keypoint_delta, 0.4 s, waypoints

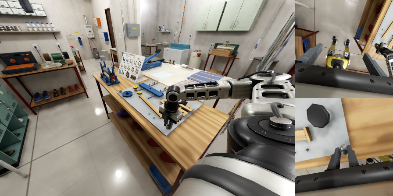R 115 438 367, 0 100 0, 65 0 -76, 20. L -245 -38 180, 0 100 0, 77 0 64, 110. Base. Head -40 34. Camera 493, 0 56 83, 100 0 0

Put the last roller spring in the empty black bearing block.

R488417520503499496497499503 L500500500 B500500500
